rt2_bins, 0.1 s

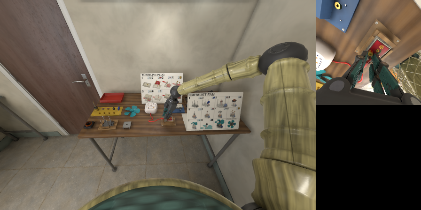R 723 -128 72, -7 27 -96, -96 -28 -1, 17. Camera 133 -7 709, 75 -7 -66, -9 -100 0

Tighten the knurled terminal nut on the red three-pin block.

0 126 126 129 128 129 167 217
